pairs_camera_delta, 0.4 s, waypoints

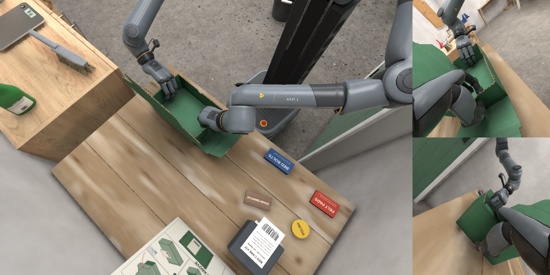R -151 -178 844, 10 70 71, 75 42 -51, 15, tips 15 34 123, 25 67 124, 6 64 125, -14 65 121. L 22 -48 773, 2 34 94, 82 54 -21, 0, tips 17 -36 108, 24 -50 109, 6 -45 64, -14 -42 57. Base. Camera 754, -2 -34 -94

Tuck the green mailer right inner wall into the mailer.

R: position x=-1 y=+1 z=+11 rotation rx=-0.2 ry=+0.1 rz=-0.4 grip=-15 thumb thumb_x=+3 thumb_y=+9 thumb_z=-3 index index_x=+0 index_y=-3 index_z=+0 middle middle_x=+0 middle_y=-2 middle_z=-1 ring ring_x=+0 ring_y=-1 ring_z=+0 | L: position x=+4 y=+4 z=+5 rotation rx=-0.3 ry=+0.6 rz=+0.4 grip=+1 thumb thumb_x=+3 thumb_y=-16 thumb_z=-9 index index_x=-1 index_y=+16 index_z=-12 middle middle_x=+0 middle_y=+0 middle_z=+0 ring ring_x=+0 ring_y=+1 ring_z=+0 | base forward=+0 left=+0 turn_left=+0.0
